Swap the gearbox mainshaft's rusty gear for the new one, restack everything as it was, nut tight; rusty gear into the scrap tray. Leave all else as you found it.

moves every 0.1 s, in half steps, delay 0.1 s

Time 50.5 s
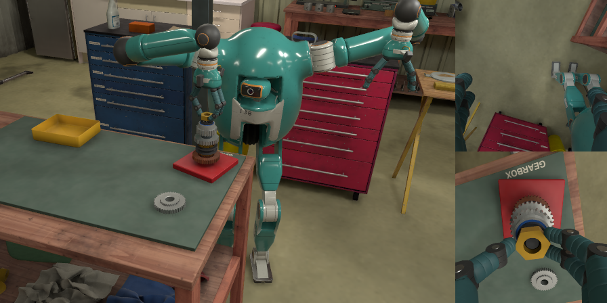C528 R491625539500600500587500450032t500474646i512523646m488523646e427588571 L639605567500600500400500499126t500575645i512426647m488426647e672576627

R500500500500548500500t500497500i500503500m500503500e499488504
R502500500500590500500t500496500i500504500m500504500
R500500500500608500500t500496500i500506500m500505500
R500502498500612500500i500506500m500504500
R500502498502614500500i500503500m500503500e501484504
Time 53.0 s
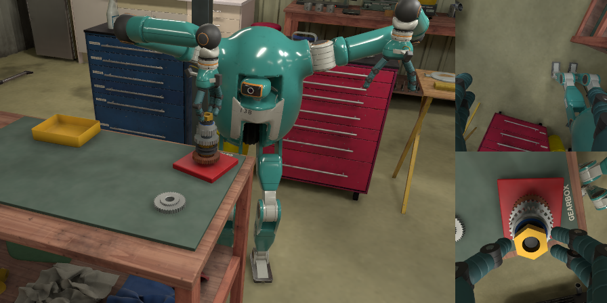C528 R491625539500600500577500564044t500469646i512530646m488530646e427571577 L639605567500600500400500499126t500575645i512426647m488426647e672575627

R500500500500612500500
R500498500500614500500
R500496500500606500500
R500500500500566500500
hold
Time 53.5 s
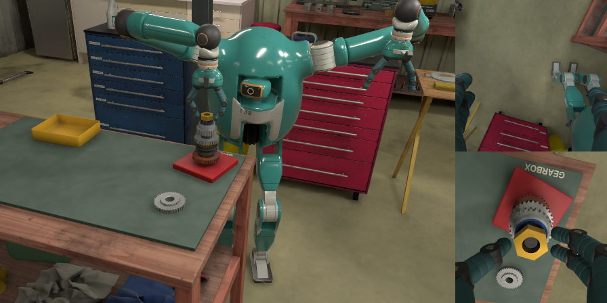C528 R491625539500600500598500478044t500469646i512530646m488530646e428568578 L639605567500600500400500499126t500575645i512426647m488426647e672576627

hold
R500500500500500500500
hold
Rt500504500i500496500m500496500
Rt500512500i500489500m500489500
Rt500512500i500489500m500489500
R500498500t500506500i500489500m500488500
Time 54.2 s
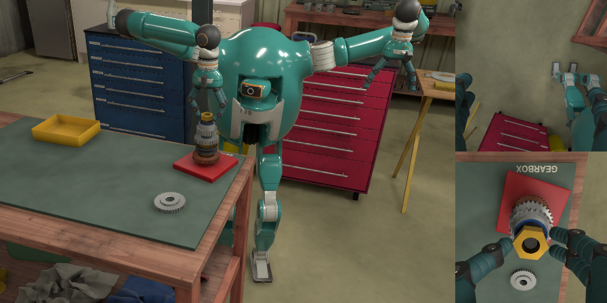C528 R491625539500600500597500477031t500475646i512523647m488523647e428568578 L639605567500600500400500499126t500575645i512426647m488426647e672576627

R502498500500492500500t500503499i500500499m500500499
R502500500500452500500t500508497i500497498m500497498
R500500500500410500500t500514495i500495497m500495497e501506496
R500500500500390500500i500493498m500493498
R502498500500386500500t500514496i500491498m500491498
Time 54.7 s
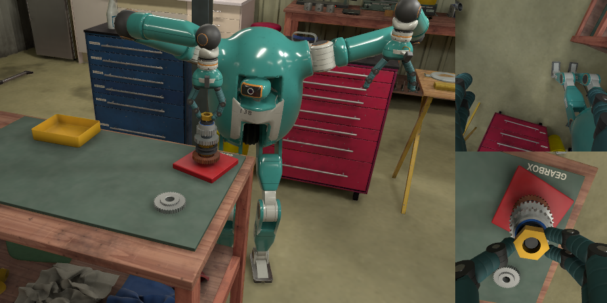C528 R491625539500600500598500521029t500476646i512523646m488522646e428569577 L639605567500600500400500499126t500575645i512426647m488426647e672576627

R501498502500386500500t500513496
R501498502500386500500e499510496
R501498502500386500500
R500498502500384500500
R500498502500386500500e499510496
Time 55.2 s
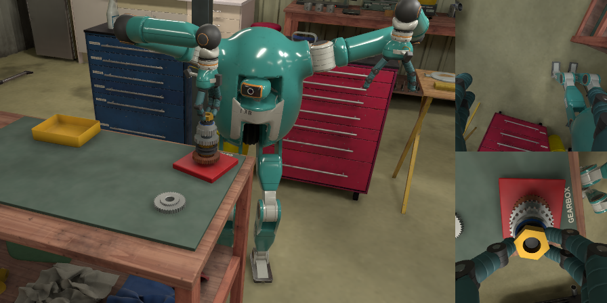C528 R491625539500600500528500596029t500476646i512522646m488522646e427573576 L639605567500600500400500499126t500575645i512426647m488426647e672576627

R500500502500388500500
R500500502500386500500
R500500502500386500500
R500500500500386500500e499506498
R500500500500386500500
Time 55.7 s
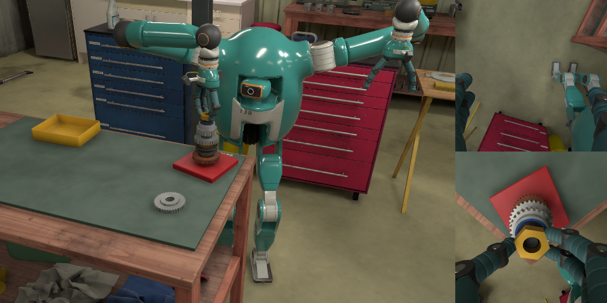C528 R491625539500600500429500571029t500476646i512522646m488522646e427576574 L639605567500600500400500499126t500575645i512426647m488426647e672576627

R500498500500386500500
R498498500500386500500
R498500500500386500500
R500500500500386500500e499510498
R500500500500386500500
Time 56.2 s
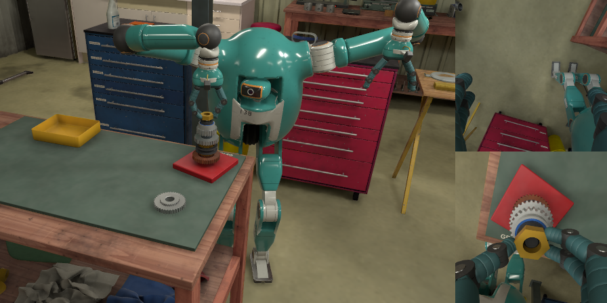C528 R491625539500600500404500472029t500476646i512522646m488522646e427580573 L639605567500600500400500499126t500575645i512426647m488426647e672576627

R500500500500388498500
R500502500500386498500
R500498498498386500500e501508496
R500498500498386500500
R500496500500388500500
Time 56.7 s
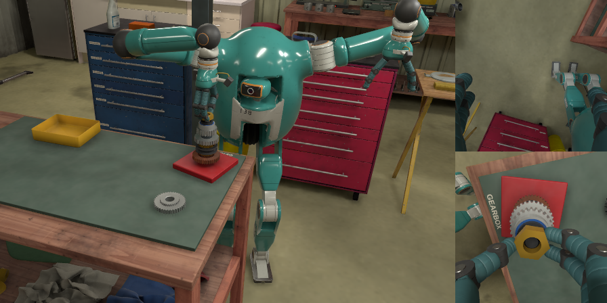C528 R491625539500600500489500401029t500476646i512522646m488522647e426584572 L639605567500600500400500499126t500575645i512426647m488426647e672576627

R502496499500386500500
R502498499500386500500e503510495
R500498500500386500500
R502496500500392500500
R502500500500434500500
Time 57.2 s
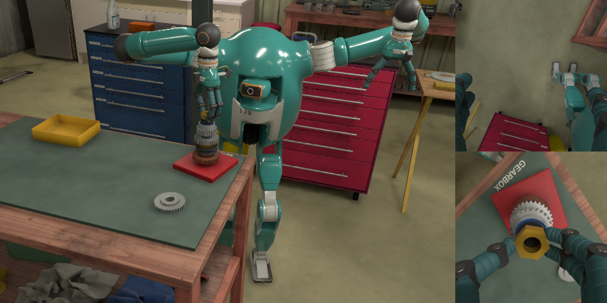C528 R491624539500600500575500434029t500476646i512522646m488522647e427587570 L639605567500600500400500499126t500575645i512426647m488426647e672576627

hold
hold
R502498500500500500500
hold
R502496500t500515495i500490497m500490497
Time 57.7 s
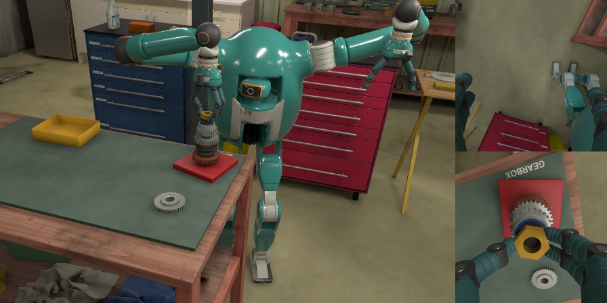C528 R491624539500600500586500450029t500476646i512522646m488522647e427588570 L639605567500600500400500499126t500575645i512426647m488426647e672576627

R502482500500504500500t500517494i500488496m500488496
R500468500500510498500
R489466495500524500500
R476470488500540500500
R452480477500556500500e480482522
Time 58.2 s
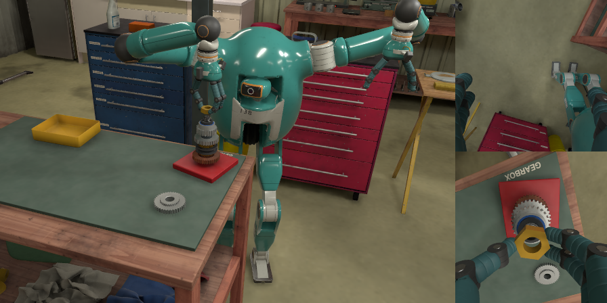C528 R490618538500600500579500439028t500477646i512522646m488522646e427584571 L639605567500600500400500499126t500575645i512426647m488426647e672576627

R430488465500570500500
R423498462500574500500
R427510462500574500500
R434526466500578500500
R445542473500580502500
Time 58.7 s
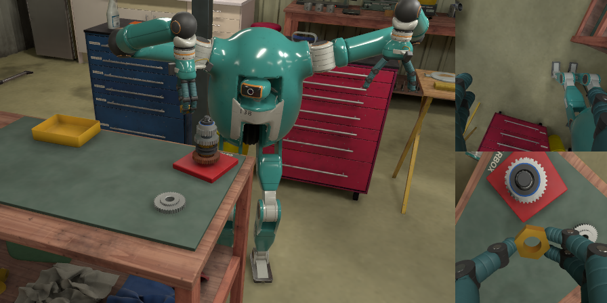C528 R471617529501600500524500403027t500477645i512523646m488520646e420584578 L639605567500600500400500499126t500575645i512426647m488426647e672576627

R454558477500586502500
R459574480500592500500e482516516
R467586484500596500500e482520516
R476594488500596500500e485524513
R483600492500594500500
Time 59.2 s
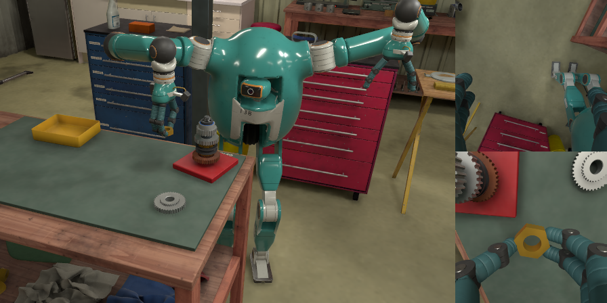C528 R460637524500600500443501418027t500477645i512523646m488520646e415589582 L639605567500600500400500499126t500575645i512426647m488426647e672576627

R489602495500592500500
R494596499500582500500
R498588500500574500500i500486496m500490497
R500570500500558500500
R500548500500540500500
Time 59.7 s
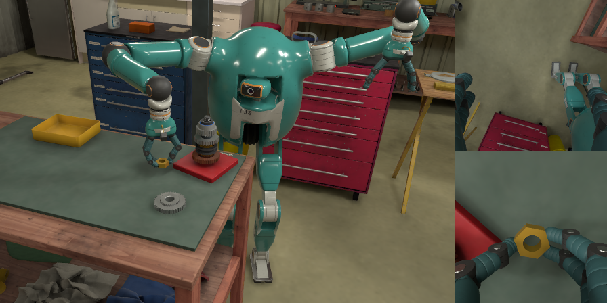C528 R458663523500600501402501481027t500477645i512523646m488520646e414598582 L639605567500600500400500499126t500575645i512426647m488426647e672576627

R500528500498524500500
R500516500498514500500
R500506500
hold
R500506500502500500500
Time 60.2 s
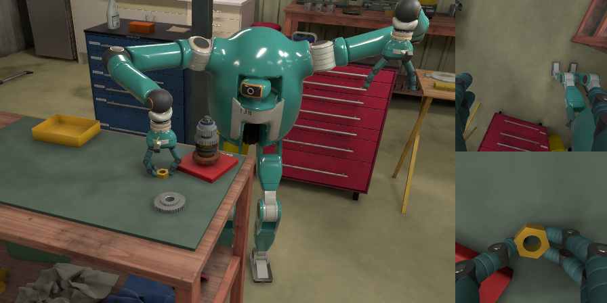C528 R458668523500600499400500499027t500477645i512523646m488520646e414600582 L639605567500600500400500499126t500575645i512426647m488426647e672576627

hold
hold
R500504500t500512496i500490497m500493498
R502502500t500504499i500496499m500498499
R502500500t500499500i500501500m500501500
R502498500500500500500t500498500i500502500m500502500
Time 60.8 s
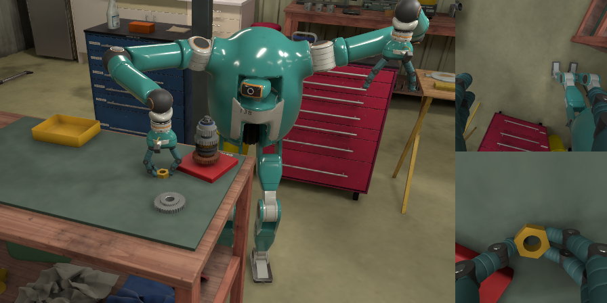C528 R458668522500600500400500499029t500476645i512523646m488521646e414600582 L639605567500600500400500499126t500575645i512426647m488426647e672576627

R502484500500512500500t500497500i500503500m500503500
R500466500500528500500t500496500i500504500m500504500
R502448509500548500500t500488500i500512500m500513500
R507440522500562500500t500481500i500519500m500520500e492466515
R512436544502576500500t500477500i500523500m500525500e489462522
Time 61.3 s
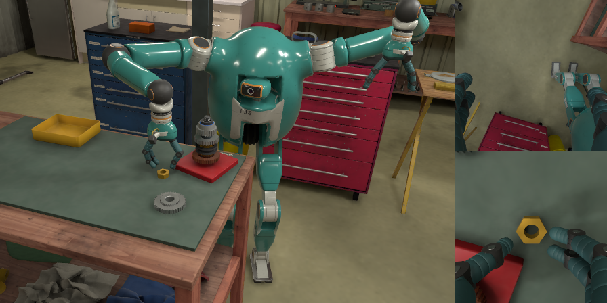C528 R459656526500600500408500538060t500460646i512539647m488537646e413595583 L639605567500600500400500499126t500575645i512426647m488426647e672576627

R519438562502586499500i500516500e485462531
R524442575500590498500i500509500
R527448580500590500500m500504500
R528458574502590500500
R533464561502588499500
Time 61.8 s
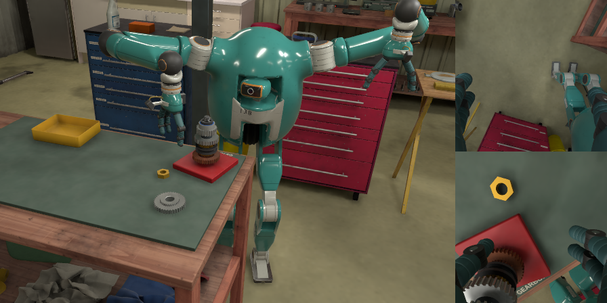C528 R466642546500600499467501594086t500448646i512551647m488551646e409586593 L639605567500600500400500499126t500575645i512426647m488426647e672576627

R540474542502584499500
R545486519502576499500
R552498496502570499500e526498457
R556508478502566499500e535500447
R564516464502566500500
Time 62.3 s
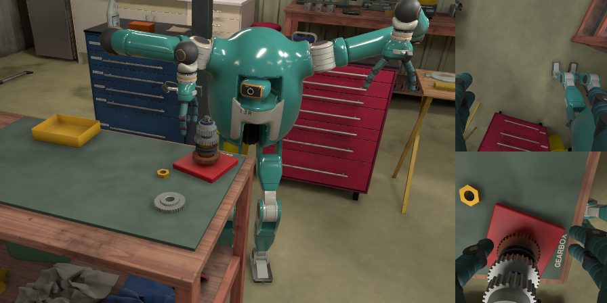C528 R480640547500600500534500594086t500448646i512551647m488551646e414585585 L639605567500600500400500499126t500575645i512426647m488426647e672576627

R568520456500560500500
R556520462500538500500
R537514474500516500500
R519508488
hold
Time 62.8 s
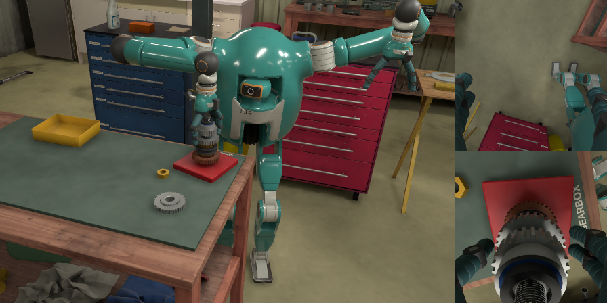C528 R491644539500600501556500583086t500448646i512551647m488551646e425588572 L639605567500600500400500499126t500575645i512426647m488426647e672576627

hold
hold
R498502500t500511500i500492500m500491500
R499502498498500500500t500514500i500488500m500488500
R499502498498498500500i500489500m500488500
Rt500496500i500495500m500495500
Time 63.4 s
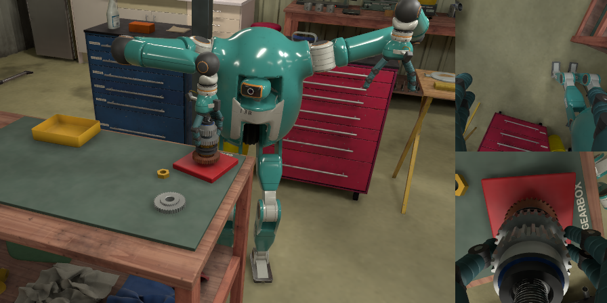C528 R491645539500600499555500583067t500457646i512542647m488542647e424588573 L639605567500600500400500499126t500575645i512426647m488426647e672576627

Rt500504500i500495500m500495500
Rt500521497i500484498m500484498
R500500500t500536491i500473495m500473495
R500498500t500534490i500473494m500473494
R500492500t500539487i500467491m500466491
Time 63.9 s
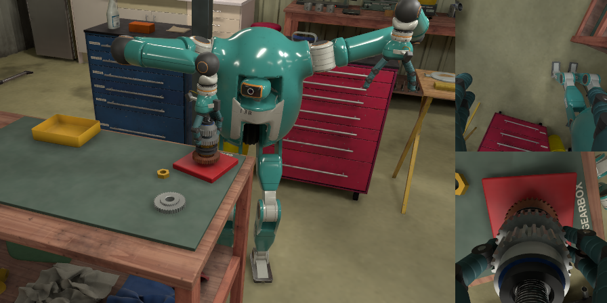C528 R491645539500600500555500584064t500459646i512540647m488540646e424588573 L639605567500600500400500499126t500575645i512426647m488426647e672576627

R500482500
R500472500
R502462500i500468492m500467492
R502460500
R502456500
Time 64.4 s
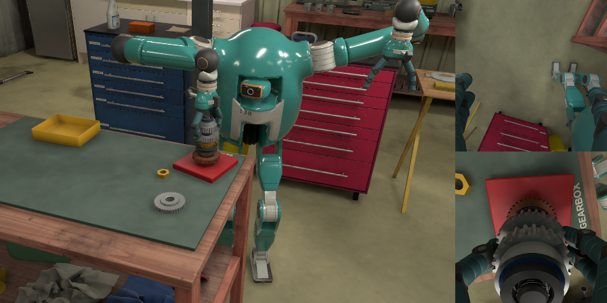C528 R491639539500600499555500584063t500459645i512540647m488540647e425586573 L639605567500600500400500499126t500575645i512426647m488426647e672576627

R500468500500502500500
hold
R500504500
hold
hold
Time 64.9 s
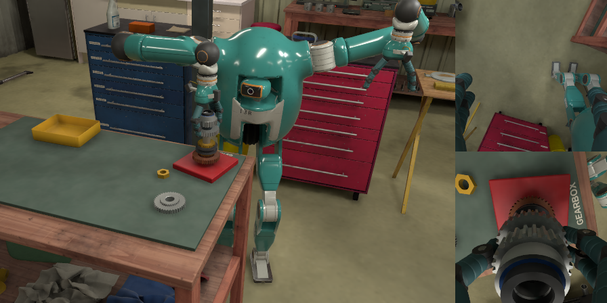C528 R491637539500600500556500583063t500459645i512540647m488540647e425585573 L639605567500600500400500499126t500575645i512426647m488426647e672576627

hold
hold
R500480500
R500464502
R500450502
R500444500
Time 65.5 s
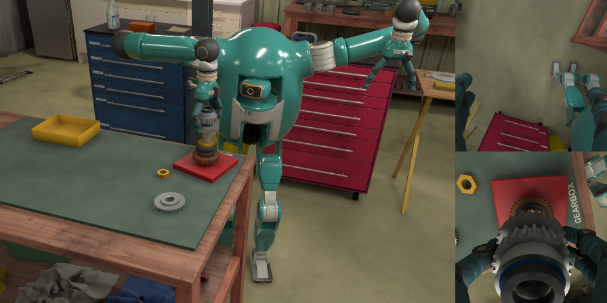C528 R491630539500600499556500583063t500459645i512540647m488540647e425583573 L639605567500600500400500499126t500575645i512426647m488426647e672576627

R502446500
R502454500
R500472502
hold
hold
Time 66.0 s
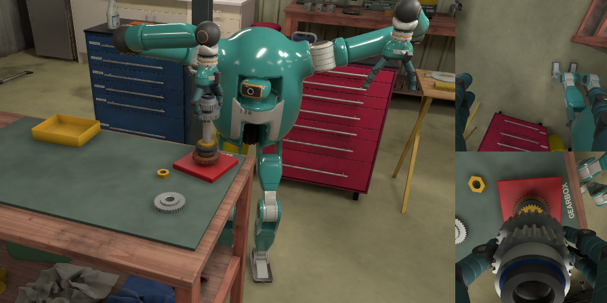C528 R491623539500600499555500583063t500459645i512540647m488540647e426580574 L639605567500600500400500499126t500575645i512426647m488426647e672576627

hold
hold
R502476500
R498458500502500500500t500536489i500469493m500468493e508478502
R487456501
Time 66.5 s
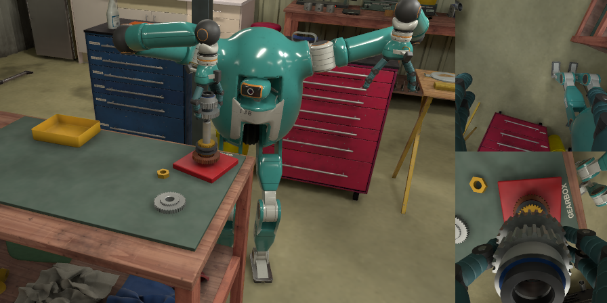C528 R491619539500600500555500583063t500459645i512540647m488540647e427578574 L639605567500600500400500499126t500575645i512426647m488426647e672576627

R471464501t500535490i500470493m500470493
R442476503i500471493
R415484503t500534490
R398496505
R392504504
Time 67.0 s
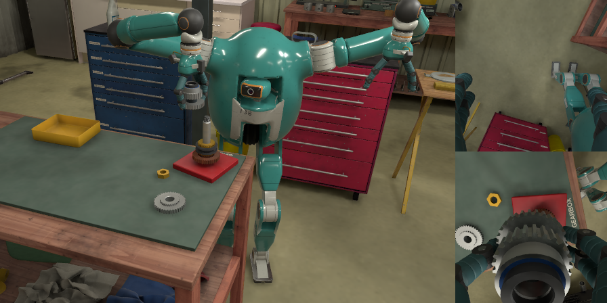C528 R473615540501600500555499583063t500459645i512540647m488540647e417577584 L639605567500600500400500499126t500575645i512426647m488426647e672576627

R392516504
R399526503
R407544503
R415560503
R429574504
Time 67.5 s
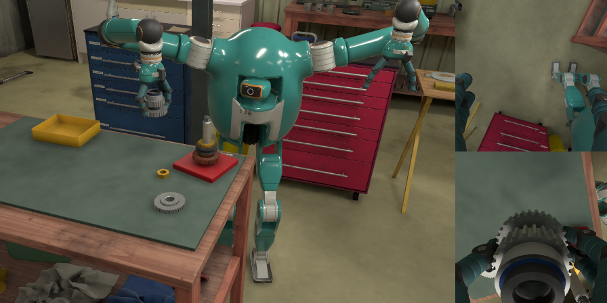C528 R446626540501600501555499583063t500459645i512540647m488540647e406581601 L639605567500600500400500499126t500575645i512426647m488426647e672576627

R442584503
R458592503
R471596501e493510513
R481598502e495514503
R491592502e497518495
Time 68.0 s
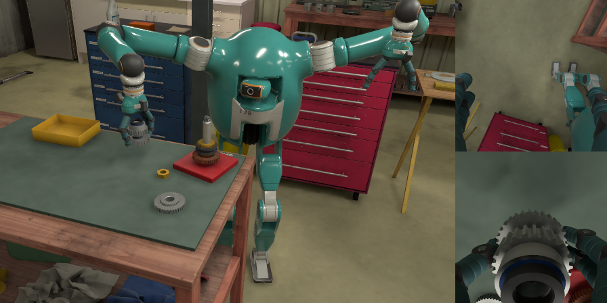C528 R435656541500600501555499583064t500459645i512540647m488540647e403585607 L639605567500600500400500499126t500575645i512426647m488426647e672576627

R498574501e500514490
R500550500
R502526500
R501512502
hold
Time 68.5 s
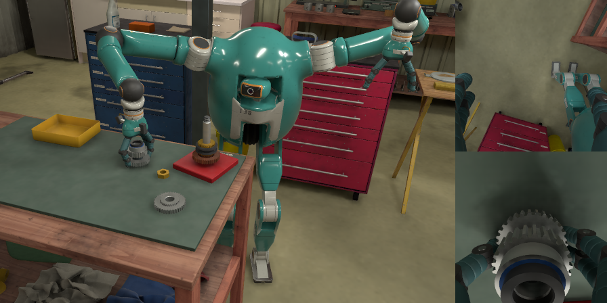C528 R434667541500600500556499583064t500459645i512540647m488540647e403588605 L639605567500600500400500499126t500575645i512426647m488426647e672576627

R500500500
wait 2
R502502500t500518497i500485498m500485498
R502500500t500501500i500500501m500500501
R500500500500498500500t500499500i500502500m500501500
R500496500t500498500i500503500m500503500
R500482500498500500500t500497500i500503500m500503500
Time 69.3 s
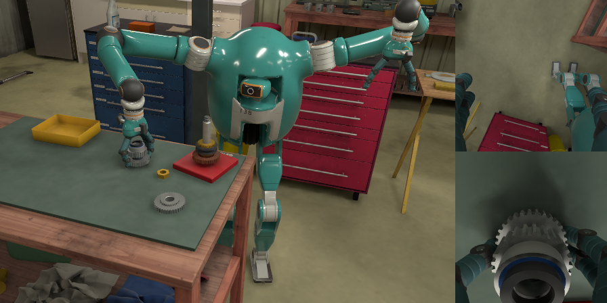C528 R434667541500600501555499584069t500456645i512542647m488542647e403588605 L639605567500600500400500499126t500575645i512426647m488426647e672576627

R500460500497500497500t500495500i500505500m500506500
R500434502494500492500m500505500
R500416502494500490500
R501416502494500490500
R508430502494500490500
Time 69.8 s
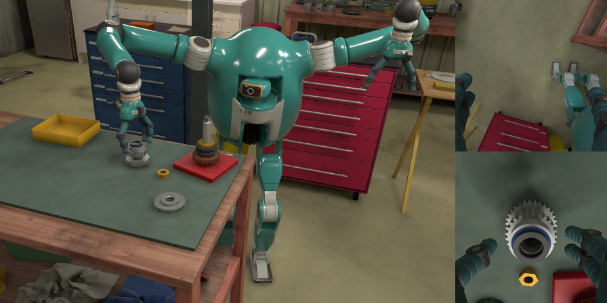C528 R435649541507600495555500584078t500452645i512547647m488547647e402583612 L639605567500600500400500499126t500575645i512426647m488426647e672576627

R529446507494500490500
R554460515494500488500
R579474522493500488500
R597486525491500486500
R605496524491500486500
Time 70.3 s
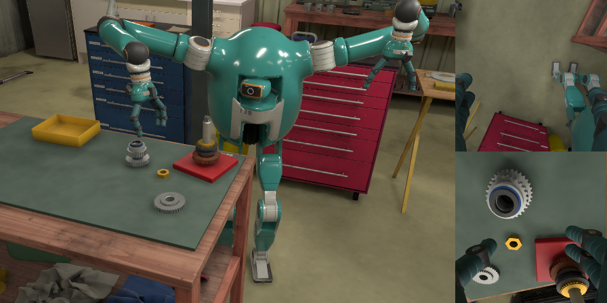C528 R452640545517598488555500584078t500451645i512547647m488548647e402581615 L639605567500600500400500499126t500575645i512426647m488426647e672576627

R609506519491500486500
R605518506493500486500
R602528493493500486500e513512444
R593540480493500486500e514520438
R579544471493500488500
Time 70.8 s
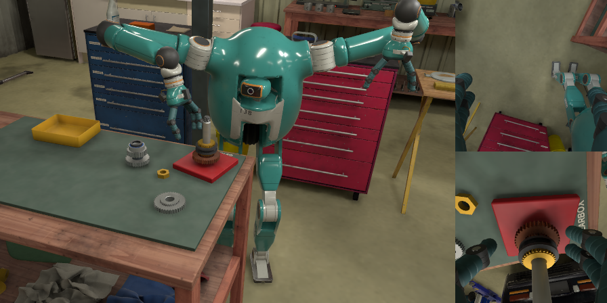C528 R482647544530593480555500584079t500451645i512547647m488548647e405584602 L639605567500600500400500499126t500575645i512426647m488426647e672576627

R558538472
R538524478
R519514488
hold
hold
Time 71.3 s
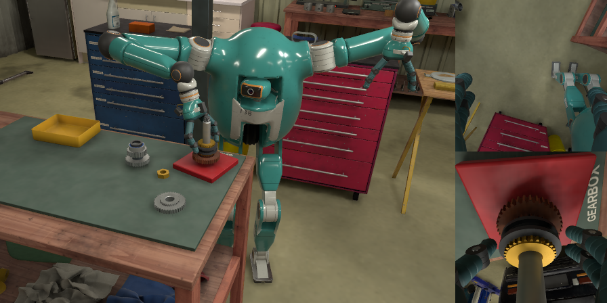C528 R489652540531593479555500583079t500451645i512547647m488548647e409589592 L639605567500600500400500499126t500575645i512426647m488426647e672576627

hold
R500504498498500500500t500505500i500497500m500497500
R503506495t500506500i500496500m500496500
R503506497
R502502499500500498500t500504500i500496500m500496500
